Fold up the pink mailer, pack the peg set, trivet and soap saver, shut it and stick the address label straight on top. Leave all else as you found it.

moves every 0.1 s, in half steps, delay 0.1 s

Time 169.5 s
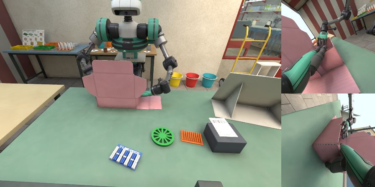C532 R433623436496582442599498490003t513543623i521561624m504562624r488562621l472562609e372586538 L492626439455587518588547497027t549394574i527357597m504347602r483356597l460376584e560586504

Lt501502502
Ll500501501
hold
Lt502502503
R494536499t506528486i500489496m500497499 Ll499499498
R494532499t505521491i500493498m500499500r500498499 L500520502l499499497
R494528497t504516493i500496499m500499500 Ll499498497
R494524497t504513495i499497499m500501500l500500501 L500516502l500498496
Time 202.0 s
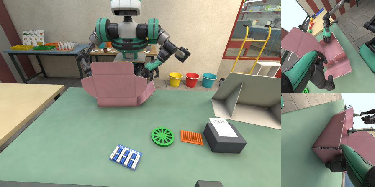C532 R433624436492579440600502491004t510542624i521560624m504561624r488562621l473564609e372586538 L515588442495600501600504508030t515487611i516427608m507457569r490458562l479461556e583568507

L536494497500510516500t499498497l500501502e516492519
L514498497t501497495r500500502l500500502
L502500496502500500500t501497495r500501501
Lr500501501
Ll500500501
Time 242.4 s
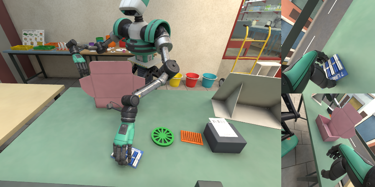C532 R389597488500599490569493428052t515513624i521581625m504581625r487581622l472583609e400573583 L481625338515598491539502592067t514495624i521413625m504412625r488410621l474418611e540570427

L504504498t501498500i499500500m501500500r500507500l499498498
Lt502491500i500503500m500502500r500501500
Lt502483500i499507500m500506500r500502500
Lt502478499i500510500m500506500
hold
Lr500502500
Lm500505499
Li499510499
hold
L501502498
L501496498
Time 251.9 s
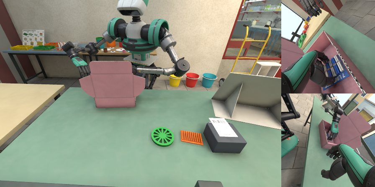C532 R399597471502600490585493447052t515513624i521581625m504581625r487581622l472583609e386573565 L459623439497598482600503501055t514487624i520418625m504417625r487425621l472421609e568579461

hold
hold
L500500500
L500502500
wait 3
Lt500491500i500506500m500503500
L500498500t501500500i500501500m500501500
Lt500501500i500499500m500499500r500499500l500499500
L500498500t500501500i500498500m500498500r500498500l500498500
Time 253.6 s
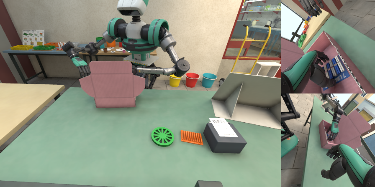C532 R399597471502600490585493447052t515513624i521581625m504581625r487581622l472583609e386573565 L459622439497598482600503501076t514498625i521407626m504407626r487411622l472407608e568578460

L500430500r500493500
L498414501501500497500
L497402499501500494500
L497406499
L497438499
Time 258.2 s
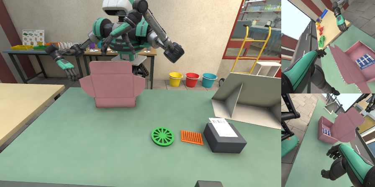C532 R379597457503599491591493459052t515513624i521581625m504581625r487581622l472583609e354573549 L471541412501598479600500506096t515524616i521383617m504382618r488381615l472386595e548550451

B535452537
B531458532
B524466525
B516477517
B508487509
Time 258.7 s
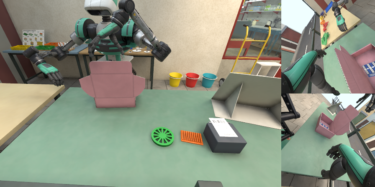C532 R362597441505599491595493470052t515513624i521581625m504581625r487581622l472583609e327573529 L459542408504598480598500518096t515524616i521383617m504382618r488381615l472386595e531550456

hold
hold
hold
hold
hold
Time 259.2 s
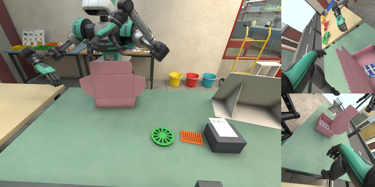C532 R361597439504600491596493471052t515513624i521581625m504581625r487581622l472583609e323573527 L459541408504598480598500519096t515524616i521383617m504382618r488381615l472386595e529550456

hold
hold
hold
hold
hold
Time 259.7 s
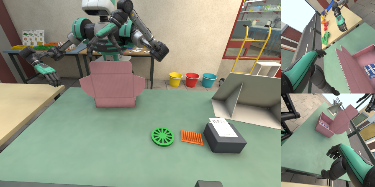C532 R361597439505600491596493471052t515513624i521581625m504581625r487581622l472583609e323573527 L458541408504598480598500519096t515524616i521383617m504382618r488381615l472386595e529550456

L525516470499494498500
L552534442497486499500
L567544426497482499500
L567544426497482499500
L566542424497482499500
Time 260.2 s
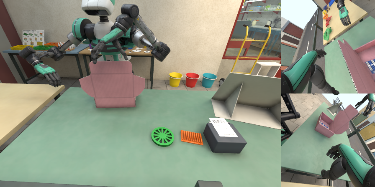C532 R360597439505599491596493471052t515513624i521581625m504581625r487581622l472583609e323573527 L466547398506598479596500527096t515524616i521383617m504382618r488381615l472386595e532551459

L565542426497482497500
L566544428497482497500
L565550433497482497500
L565556437495480498500
L566562445495478498500
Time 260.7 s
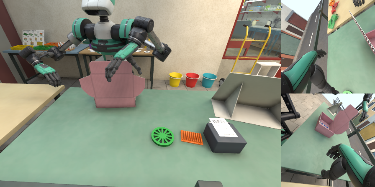C532 R360597439505599491596493471052t515513624i521581625m504581625r487581622l472583609e323573527 L483559379511597480591499542096t515524616i521383617m504382618r488381615l472386595e534552461

L566568453495478498500
L565574462495478498500
L563578469495476498500
L561582474497474497500
L562584476497474497500
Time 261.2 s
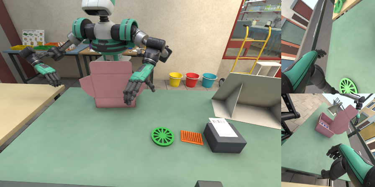C532 R361597439505599491596493471052t515513624i521581625m504581625r487581622l472583609e323573527 L500577368516597480581499559096t515524616i521382617m504382618r488381615l472386595e537555466

L560584477495476498500
L560584477495476498500
L560584479495476498500
L562584478497474497500
L558578479497476497500
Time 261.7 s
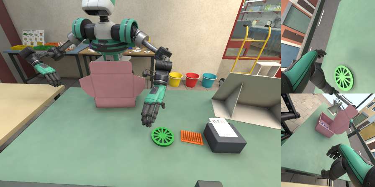C532 R361597439505599491596493471052t515513624i521581625m504581625r487581622l472583609e323573527 L516599362522596481565500576096t515524616i521382617m504382618r488381615l472386595e537560469

L535552486497484497500
hold
hold
hold
hold
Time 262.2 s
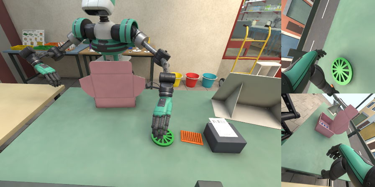C532 R361597439505600491596493471052t515513624i521581625m504581625r487581622l472583609e323573527 L524610359526595483556500583096t515524616i521383617m504382618r488381615l472386595e536563469

hold
hold
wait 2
L496520506498502501500
L495542510497502503500
L493556511
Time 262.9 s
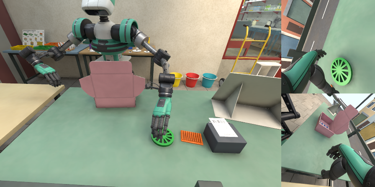C532 R360597439505600491596493471052t515513624i521581625m504581625r487581622l472583609e323573527 L523613359525595482556501583096t515524616i521382617m504382618r488381615l472386595e536564470

L496550508
L496542506498502501500
L499536503
L501526502
L500518500
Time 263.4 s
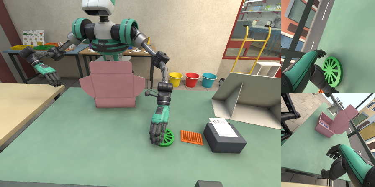C532 R361597439505600491596493471052t515513624i521581625m504581625r487581622l472583609e323573527 L522624361524595480557503582096t515524616i521383617m504382618r488381615l472386595e534568472

L500512500
L500512500
hold
hold
hold
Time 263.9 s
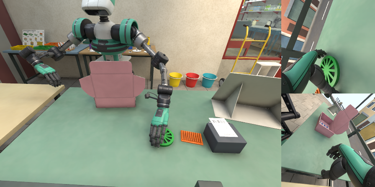C532 R361597439505600491596493471052t515513624i521581625m504581625r487581622l472583609e323573527 L522627361524595480557503582096t515524616i521382617m504382618r488381615l472386595e533569472

L500504500
L500506500
L500506500
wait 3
Li499500500
hold
L503502501
hold
hold
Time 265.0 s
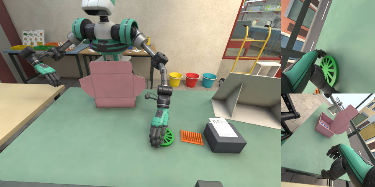C532 R360597439505600491596493471052t515513624i521581625m504581625r487581622l472583609e323573527 L522628361524595480557503582096t515524616i521382617m504382618r488381615l472386595e533570471

Lt500500501i501500500
hold
Lt500495503i500506504m500505504r500507504l500505504
L502500499t500489506i500511507m500511507r500512507l500510508
L503500497t500487506i500513507m500512506r500513506l500511507
L505502496i500516506m500513503r500512503l500511506
L506506498t501490504i500515504m500513501r500511501l500507504
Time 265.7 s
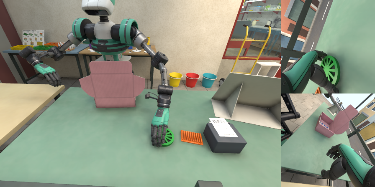C532 R360597439505599491596493471052t515513624i521581625m504581625r487581622l472583609e323573527 L523627360524595480557503582096t514517621i521390622m504393625r488394621l472397603e533569471

L506506500t501500500m500499500r500512500l500503502
L506508500i501509502r499500500l500502501
Lt500498501i501496499m500502501r500496500
Lt500488504i500499500m500505501r500495500l500497499
L503508501t500481505i500503501m500507501r500499500
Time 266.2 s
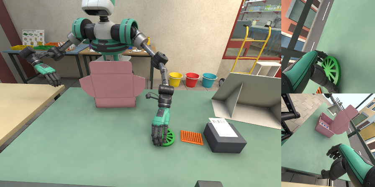C532 R360597439505599491596493471052t515513624i521581625m504581625r487581622l472583609e323573527 L523627360523595479557504582096t515517621i521394623m504394625r487399622l472403606e533569471

Lt501477505i500509502m500509501r500502500
Lt502480505
Lt502479505i500512504m501513501r500503500l500501500
Lm501514501r500503501
hold
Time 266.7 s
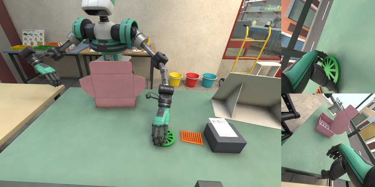C532 R360597439505599491596493471052t515513624i521581625m504581625r487581622l472583609e323573527 L523626360524595480557503582096t514513623i521394624m503393625r487401622l473403606e533569471

L501506502
L501500502
L501490502
L500474500
L500456500
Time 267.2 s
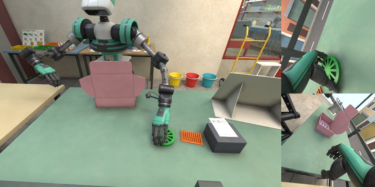C532 R361597439505600491596493471052t515513624i521581625m504581625r487581622l472583609e323573527 L524625360524595480557503582096t516514622i521395624m504394625r487403622l473405607e533569471

L498440501
L500446500
L500470500
L500492500
Lt499479505i498511503
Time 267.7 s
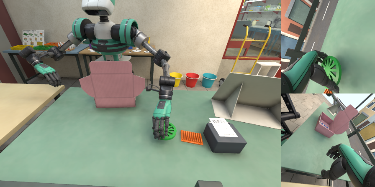C532 R360597439505600491596493471052t515513624i521581625m504581625r487581622l472583609e323573527 L524615360524595480557503582096t516514622i521395624m504394625r487403622l473405607e536565471

hold
B498501505
B493506518
B485512536
B478517552
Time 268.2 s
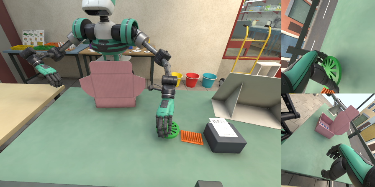C532 R365598437505599491596493474052t515513624i521581625m504581625r487581622l472583609e325573525 L530615364525595481554502584096t516514622i520395624m503394625r487403622l473405607e539565474

B474520561
Lt498479505r501500500 B474520562
B478517554
B484513540
B492507521
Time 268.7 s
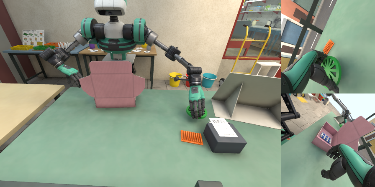C532 R400597435506600492600494494052t515513624i521581625m504581625r487581622l472583609e342573513 L577615396527595486537503593096t515514622i520395624m503394625r488403622l473405607e562565504

hold
hold
hold
hold
hold
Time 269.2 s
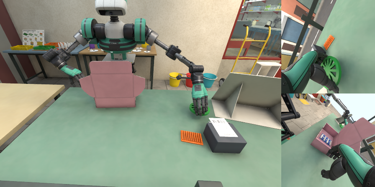C532 R403597435507600493600493496052t515513624i521581625m504581625r487581622l472583609e345573510 L581615399528595487535503594096t515514622i520395624m503394625r488403622l473405607e565565510

hold
hold
L476464520500514500500
L453430542500526500500
L440410555500534500500
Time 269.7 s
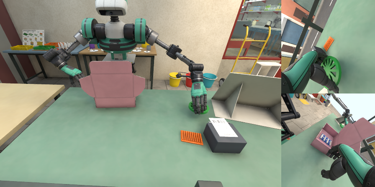C532 R403597435507600493600493496052t515513624i521581625m504581625r487581622l472583609e345573511 L578611401527595485540503592096t515514622i520395624m503394625r488403622l473404607e567564512

L438412555502536502500
L436412554502536502500
L436412552502536502500e521456536
L434412552502536502500e511482529
L438412553502534502500
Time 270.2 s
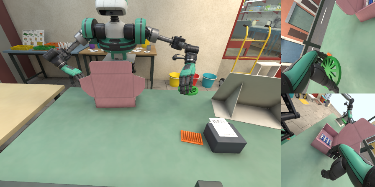C532 R403597435507600493600493496052t515513624i521581625m504581625r487581622l472583609e345573511 L563589415522595477566503575096t515514622i520395624m503394625r488403622l473404607e575550525

L441412557502534502500t499480505m502513501
L441414559502536502500
L443422567502538500500
L448434577504538500500
L460458592504538502500
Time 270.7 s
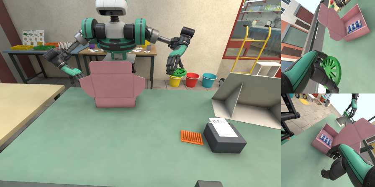C532 R403597435507600493600493496052t515513624i521581625m504581625r487581622l472583609e345573511 L549568430514595471586503552096t515515622i521395624m504395625r488403622l473404606e575553529

L469484603502538502500
L460516598502536502500e475560540
L442534579502534500500
L418544545504526500500
L401546512504518500500
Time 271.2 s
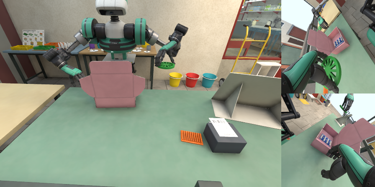C532 R403597435507599492600493496052t515513624i521581625m504581625r487581622l472583609e345573511 L536568452505595468597503523096t515515622i521395624m504395625r488403622l473404606e570566537

L393544491502512500500t501479505r499500500
L392542481500510502500
L392542479500508502500
L394540477500508502500
L396540477498508502500e505468435
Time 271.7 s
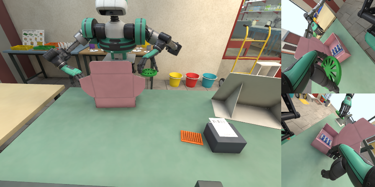C532 R403597435506600493600493496052t515513624i521581625m504581625r487581622l472583609e345573511 L509579449503595470599502514096t516514622i521395624m504395625r487403622l472403606e572563532

L398540477498506502500e482510429
L395542475498506502500
L392540475498508502500
L390540475498510502500
L390540477498510502500
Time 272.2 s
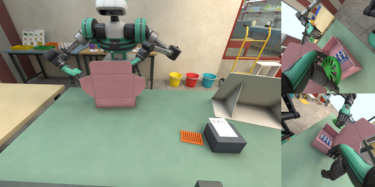C532 R403597435506600493600493496052t515513624i521581625m504581625r487581622l472583609e345573511 L482590443501595470600502507096t516514622i521395624m504395625r487403622l472403606e566566513

L392540475498508502500t498480505i498511503r501500500
L398536479498508502500
L433522486
L471508494
hold
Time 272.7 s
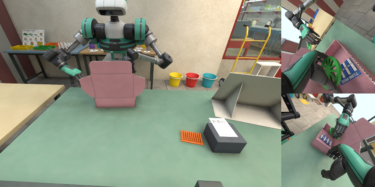C532 R403597435507600493600493496052t515513624i521581625m504581625r487581622l472583609e345573511 L460598437498595469600502501096t515515622i520396625m504395625r488403622l472403606e548578499

hold
hold
Lt501479505i498509502m501511500
L498514498
L496540498
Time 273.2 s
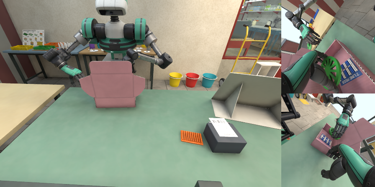C532 R403597435507600493600493496052t515513624i521581625m504581625r487581622l472583609e345573511 L459598437497595469600503501096t515515622i520395625m504395625r488403622l472403606e547579499

L496564498
L498570498
L500566500
L500556502
L500546502
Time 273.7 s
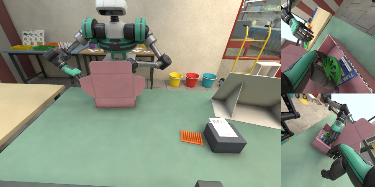C532 R403597435507600493600493496052t515513624i521581625m504581625r487581622l472583609e345573511 L459614437498595469600503501096t516514622i520395624m504395625r488403622l472403606e547582503

L500534502t498480505i499510503m501512501
L502526500
L500518500
L500510500
hold
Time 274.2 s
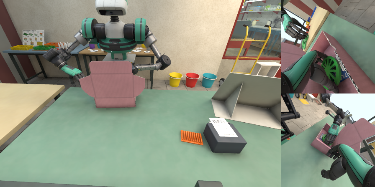C532 R403597435507600493600493496052t515513624i521581625m504581625r487581622l472583609e345573511 L459621437497595469600503501096t514516622i520395625m504395625r488403622l472403606e546584505

hold
L500502500t500485505i500507502m501508501
L500498500t500495502i500502501m500503501l500499500
Lt500501500i500499500m500499500r500499500
L500498500500500498500i500499500m500499500r500498500
Lt500501499i500498499m500498499r500497500l500498499
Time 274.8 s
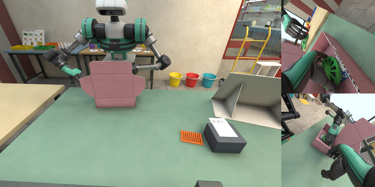C532 R403597435507600493600493496052t515513624i521581625m504581625r487581622l472583609e345573511 L459621437497595469600503501096t514517621i520394624m504394625r488403622l472402606e546584505

Lt500502499i500498499m500498499r500497500l500498499
L500494502t500504498i500495497m500495497r500492499l500495497
L500488500t500507496i500490494m500490494r500484494l500488492
L500472500t499506496r500486494
L500456500i501495497r500490495l500490493
